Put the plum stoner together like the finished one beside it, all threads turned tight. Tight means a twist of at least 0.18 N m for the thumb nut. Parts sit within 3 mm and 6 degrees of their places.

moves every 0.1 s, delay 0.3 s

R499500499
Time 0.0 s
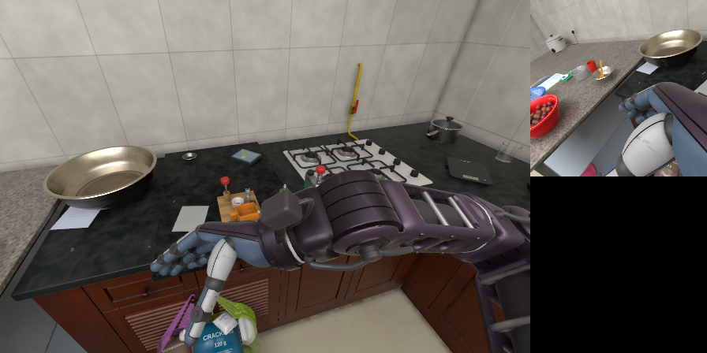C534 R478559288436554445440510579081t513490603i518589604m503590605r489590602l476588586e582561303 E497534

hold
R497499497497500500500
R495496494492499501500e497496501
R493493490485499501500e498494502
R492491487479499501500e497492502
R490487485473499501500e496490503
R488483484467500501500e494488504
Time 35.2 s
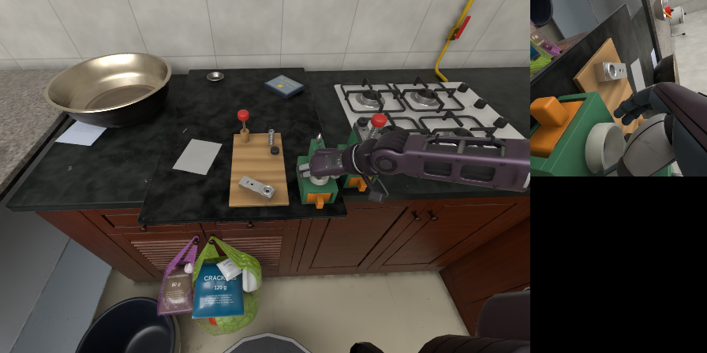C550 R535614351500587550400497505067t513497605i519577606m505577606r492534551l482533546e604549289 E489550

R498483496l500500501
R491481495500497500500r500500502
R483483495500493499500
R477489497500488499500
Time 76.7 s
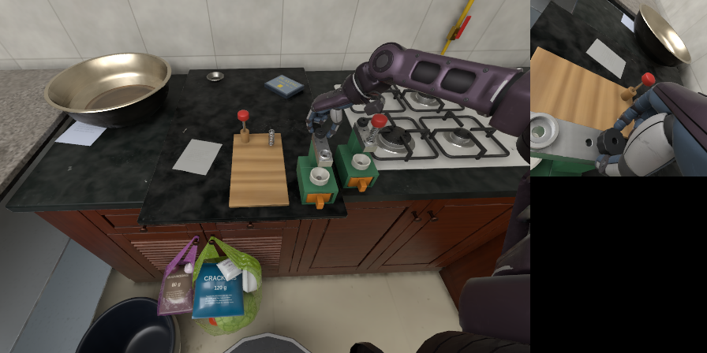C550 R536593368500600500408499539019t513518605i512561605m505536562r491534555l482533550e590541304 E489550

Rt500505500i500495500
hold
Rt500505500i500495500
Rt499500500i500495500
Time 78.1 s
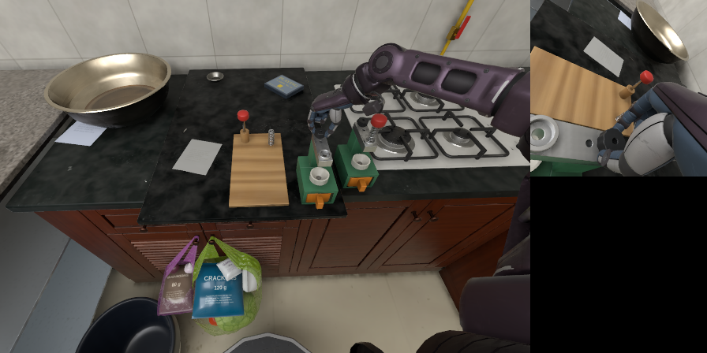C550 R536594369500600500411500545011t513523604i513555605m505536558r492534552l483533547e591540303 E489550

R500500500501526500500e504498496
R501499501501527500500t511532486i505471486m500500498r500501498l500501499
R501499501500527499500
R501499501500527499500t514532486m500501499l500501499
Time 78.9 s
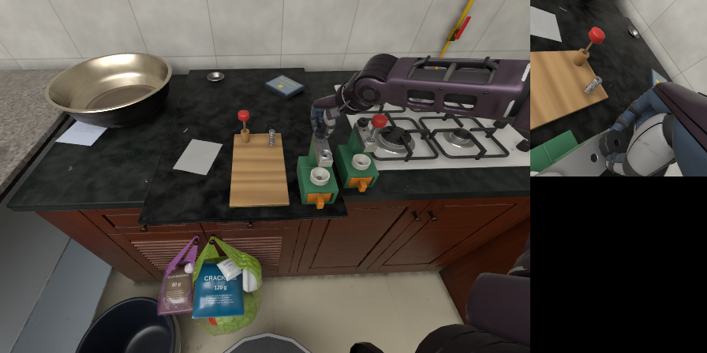C550 R536594368500600500458500591009t505523604i514554605m506537553r492535548l482534543e593534301 E489550

R502499499500514499500
R501499499500511499500t519533485
R500499499500497500500
Rt521533485i504473487
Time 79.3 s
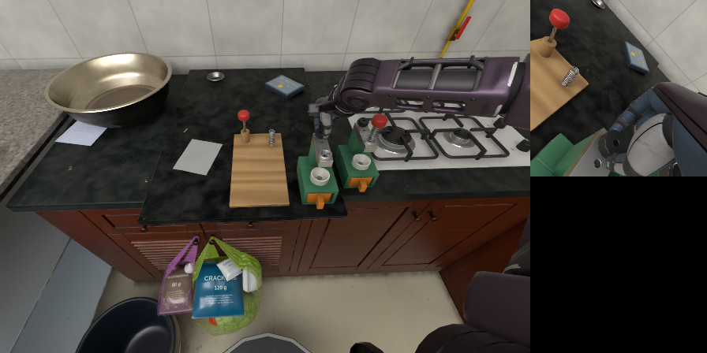C550 R536594369500600500490500600010t504523603i515553605m506538552r492536547l482535542e590533303 E489550

hold
hold
Rt520534484
Rt513520494i502484494
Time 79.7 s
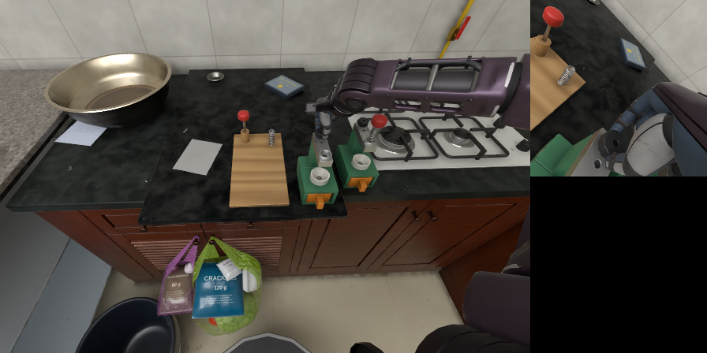C550 R536594369499600501488499599010t506523604i514553605m506538552r492536547l482535542e590533303 E489550

Rt501502500i500498500
Rt500498500i500502500
Rt501496500i500504500
Rt503490500i500509500m500499502r500500501l500500501
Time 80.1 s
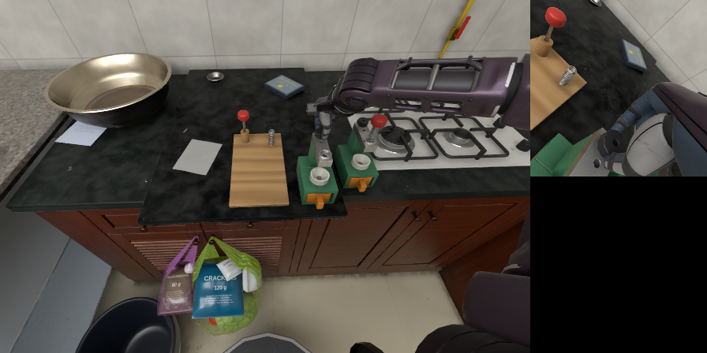C550 R536593369499600501488499599012t505522604i514554605m506538552r492536547l482535542e590533303 E489550

Rt505488500i499514500m500500505l500499503
Rt505493500i499509500m500500506r500498505l501497504
Rt504498500i499503500m500500505r500499503l500499503
Rt502501500m500500504r500498504l501498503
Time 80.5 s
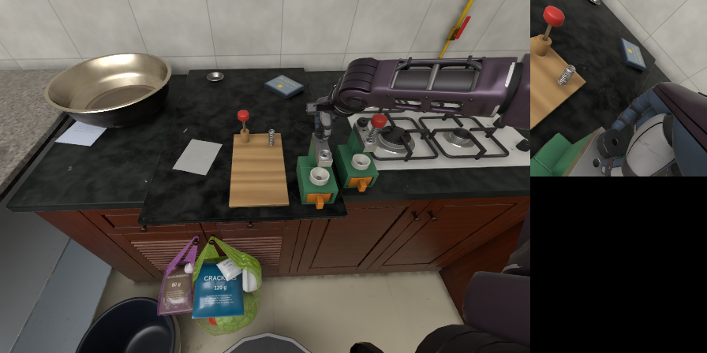C550 R536594369499600500489500599022t507515604i514561605m506537554r492536548l481535543e590533303 E489550

Rt502501500m500499504
R499495499i500499500r500499503l501499502
R498484499
R495477502500498499500
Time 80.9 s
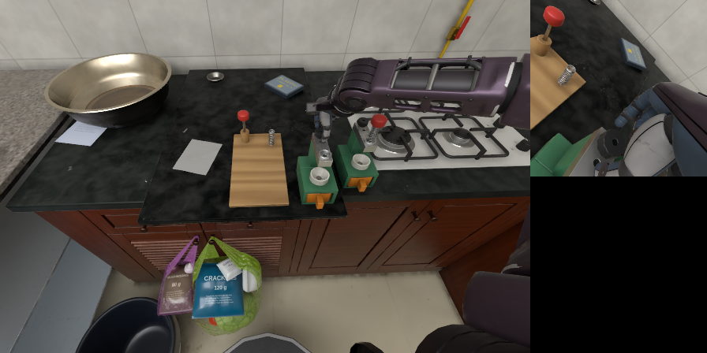C550 R536593369500600500489500599029t512511604i513567605m506537560r492534552l482532547e590533303 E489550

R489479507501495497500r500500501l500501501
R482487513501492495500e482490511
R478497516501488493500e477493515
R477503516502484492500e477496515
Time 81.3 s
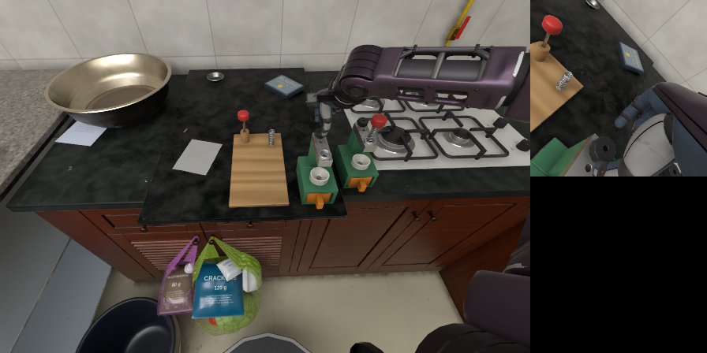C550 R535588369500600500487500599028t513511604i513567605m506536562r492533554l483532549e589532302 E489550

R479507514503483491500
R481508513504482491500
R483509511504482490500
R484508510505482491500
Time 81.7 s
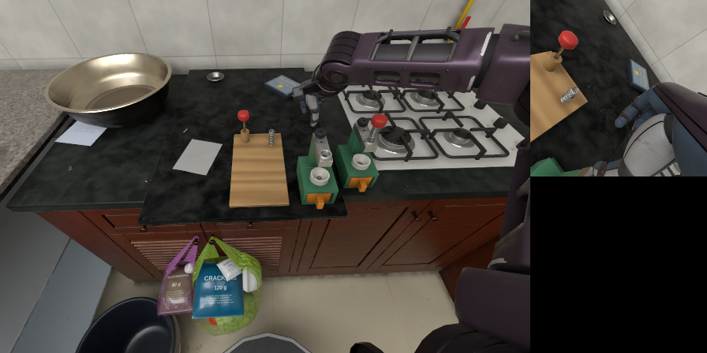C550 R527587376511599504468500595028t513511604i513567605m506536562r492533555l482533550e580529309 E489550

R485508509505482491500
R486508508506482492500
R486509508506482492500
R486509508507482493500
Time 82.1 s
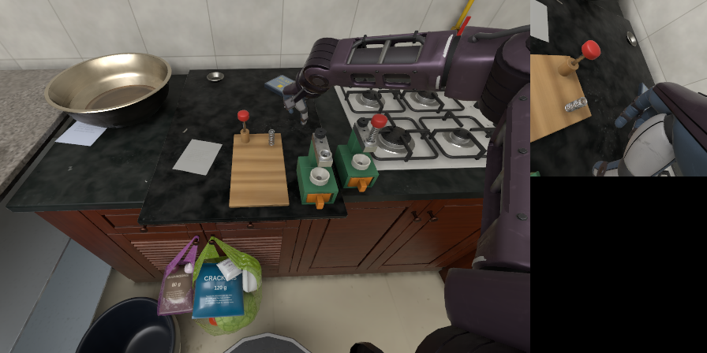C550 R521591381521597514446500584028t513511604i513567605m506536562r492533555l482533550e574531313 E489550

R486510508507482493500e490504505
R486511508508483493500
R486511508508482493500
R486513508509482494500
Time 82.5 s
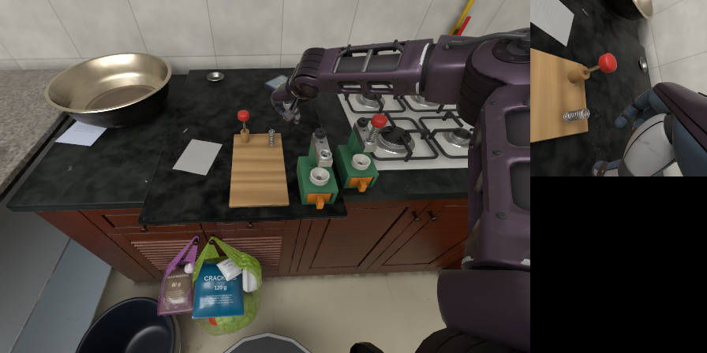C550 R516595385526592528427500568028t513511604i513567605m506536562r492533555l482533550e570533315 E489550

R487515509509482495500
R486518511509483496500
R485522512508483496500e490523507
R487524512507487497500
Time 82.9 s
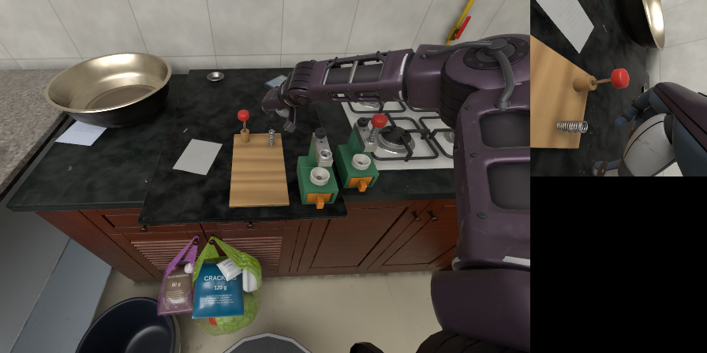C550 R511599389526587542414500551028t513511604i513567605m506536562r492533555l482533550e567535317 E489550

R492524510505492498500
R496518506503496499500
R499509502
hold
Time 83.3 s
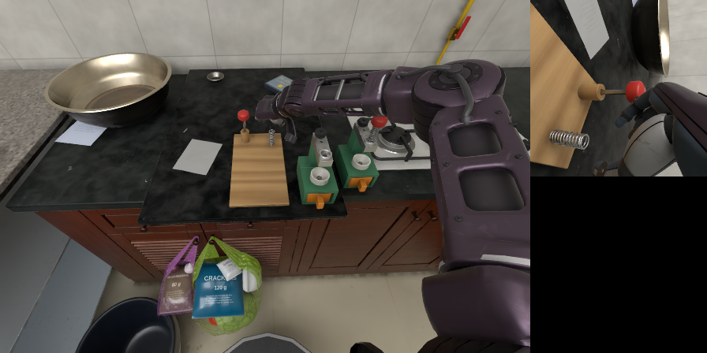C550 R506608395520581556405501533028t513511604i513567605m506536562r492533555l482533550e562545320 E489550

hold
hold
R500506500t500503500i500497500
R500513501t501513499i501487498m500500498r500501499l500500499
R500518502500499501500t500505500i500495500m500501500r500501500l500500501
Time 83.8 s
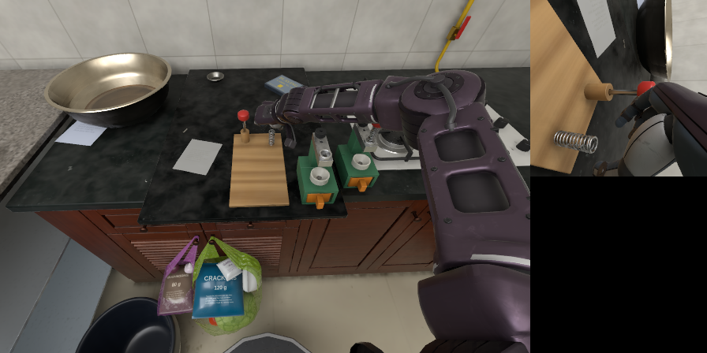C550 R506611396519580557405501531028t513511604i513567605m506536562r492533555l482533550e561547320 E489550

R500517503t501516497i502485497m500500498r500501499l500500499
R501515503500500500500t499497501i499504501m500500501r500500501l500500501
R501512502i499506501
R500507501
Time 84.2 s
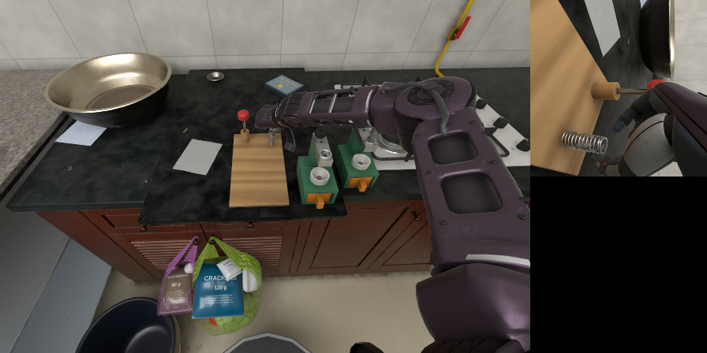C550 R506615397519580557405500531016t513519604i513558605m506536561r492534555l482533549e560550321 E489550

hold
hold
hold
hold
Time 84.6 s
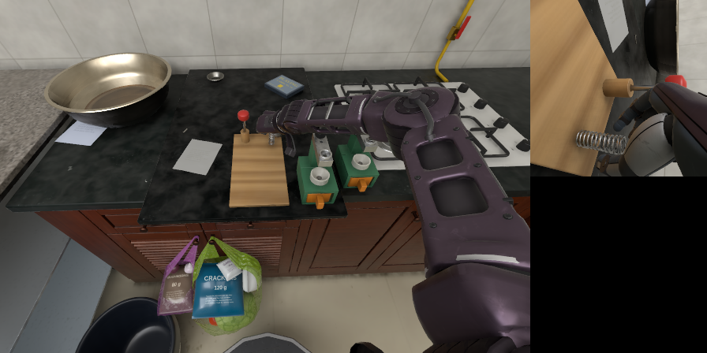C550 R507621398519580557405500531020t512517605i513562605m506536562r492534555l482533550e558553321 E489550

Rt501507500i500494500
hold
Rt500507500i500494500
Rt500505500i500494500
Rt500505500i500494500
Rt500505500i501494500
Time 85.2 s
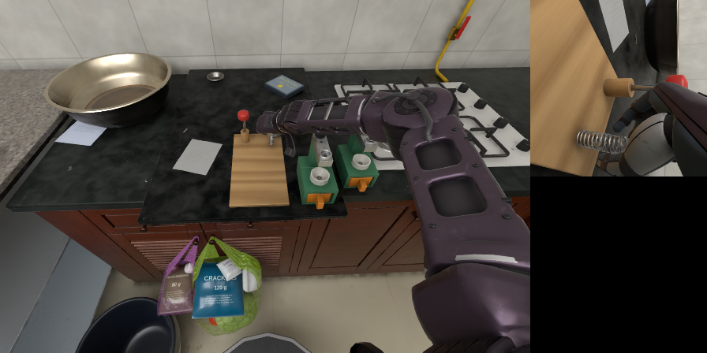C550 R507620398519580557405500531012t513522605i513557606m506536562r492534555l482533550e558553321 E489550

Rt500503499i500497499
Rt500507498i501493498m500500499r500500499l500500499
Rt501509497i501491497m500500497r500500497l501500498
Rt501509497
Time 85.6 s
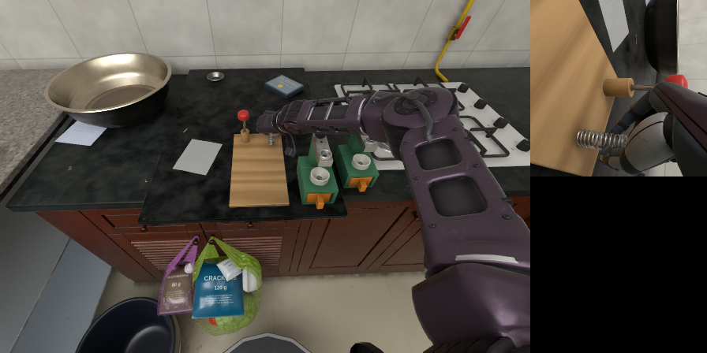C550 R507620398519580557405500531007t513525605i513553606m506536562r492534555l482533550e558553321 E489550

R499494498i502491497m500500497l501500498
R499484498m500500497r500500498l500500498e506495499
R500474496500499500500r500500498l500500498
R503469490500498500500m500500497r500500498l500500498
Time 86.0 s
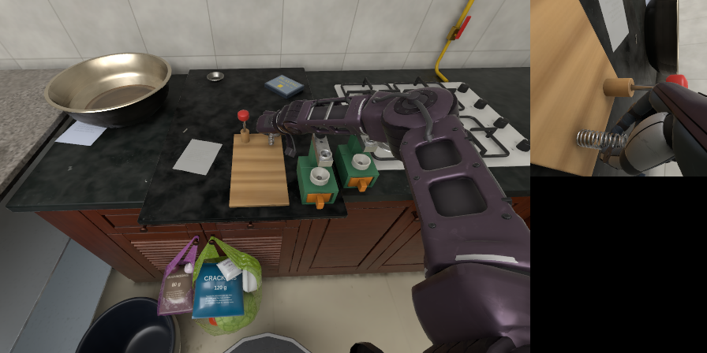C550 R507620398519580557405500531006t513526605i513553606m506537560r492534553l483533549e558553321 E489550

R508466480500497500500
R513466469500495500500m500500498r499501498l500501498
R518467460500494500500
R520468456500494500500
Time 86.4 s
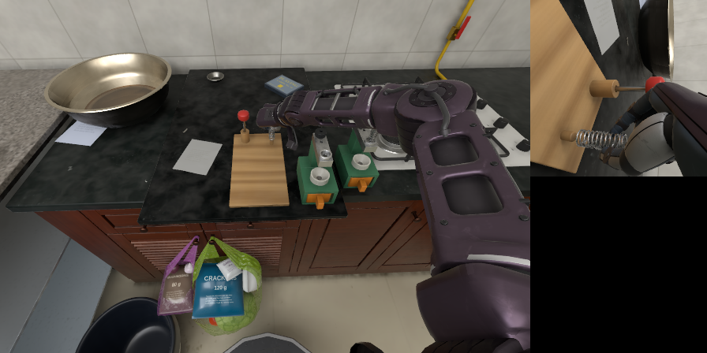C550 R508611396518580557404500529006t513526604i514552605m506537556r492534551l482533546e565547319 E489550

R522469455499494500500
R523470456499494500500m500501499r500501499l500501499
R524471456499494500500
R525472455499494500500e539488463
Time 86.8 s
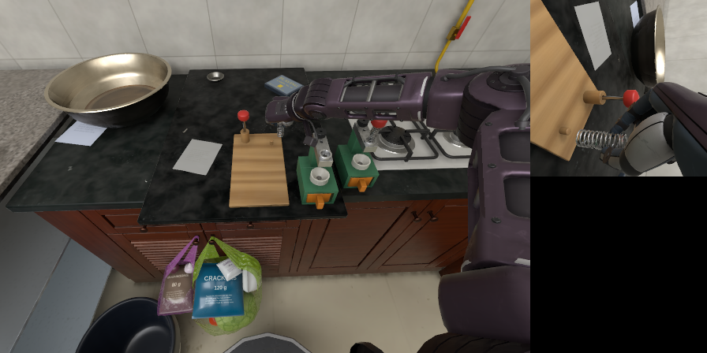C550 R514598381513580559402500522006t513526604i514552605m506537555r491535549l482534544e582539310 E489550

R527473456499493500500
R528474458499493500500
R528480463499494500500
R524489471499496500500
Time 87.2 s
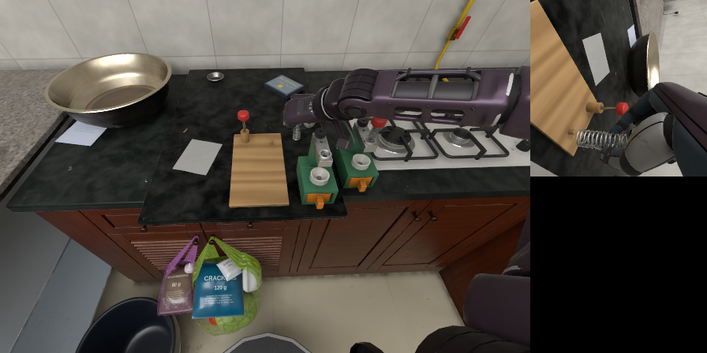C550 R524587365508580560401500514006t513526604i514552605m506538554r491535548l482535544e597535296 E489550

R518500480499497500500
R509509490
R503512496
R500508499500499499500
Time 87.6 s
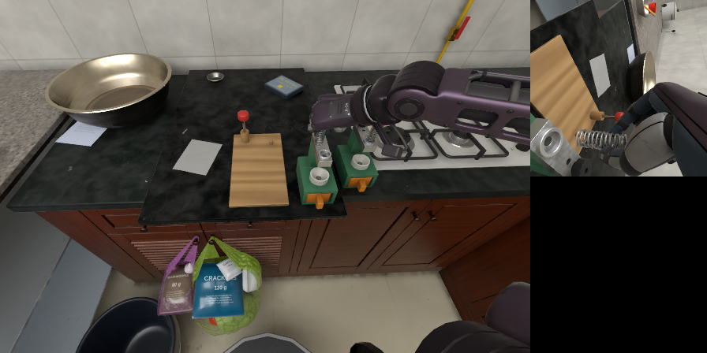C550 R534580352504580560400500507006t513526604i514552605m506538554r491535548l482535544e607539283 E489550

hold
hold
R499500499
hold
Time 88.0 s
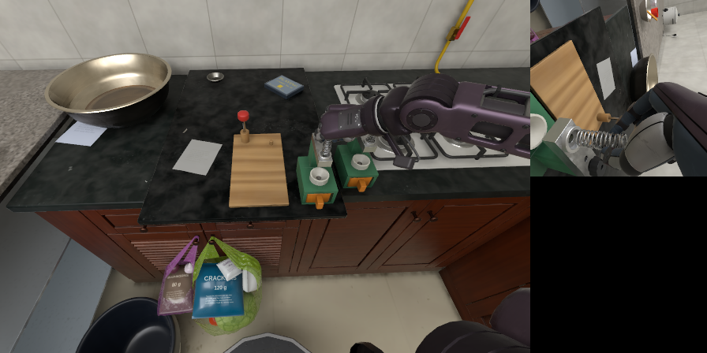C550 R536584350503580560400500506006t513526604i514552605m506538554r491535548l482535544e608541282 E489550

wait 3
R498500500
Rt502509498i500491498
hold
R499500499
hold
